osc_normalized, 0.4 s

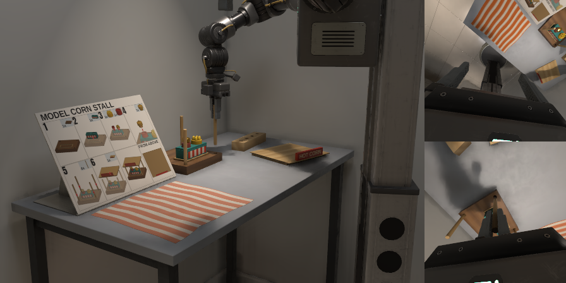R 413 -450 172, -1 0 -100, -74 68 1, 11. L 311 57 545, 0 0 -100, 0 -100 0, 110. Base. Camera 144 1375 519, 15 -96 -23, -99 -15 0

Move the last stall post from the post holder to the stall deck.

[-0.001, -0.001, -0.210, 0.001, -0.007, 0.000, 1.00, 0.000, 0.000, 0.000, 0.000, 0.000, 0.000, -1.00, 0.000, 0.000, 0.000]
